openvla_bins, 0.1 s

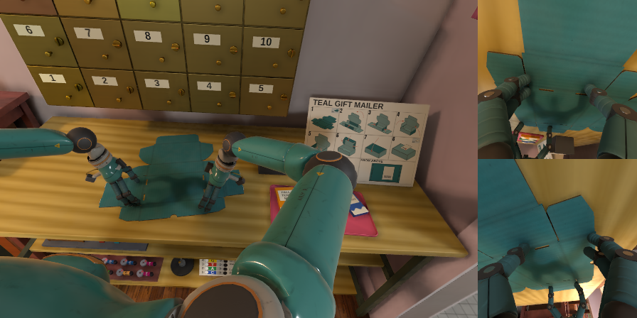R -106 120 811, -41 69 60, -9 62 -78, 87, tips 0 -52 145, 12 54 147, -12 50 147. L -353 106 813, 33 67 66, -23 -62 75, 84, tips 0 52 146, 12 -48 147, -12 -50 147. Base. Camera 651, 4 -75 -66

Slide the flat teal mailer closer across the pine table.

127 132 123 128 129 129 175 128 128 128 128 127 128 128 128 128 127 131 125 128 128 128 175 128 128 128 128 128 128 128 128 128 128 128 128
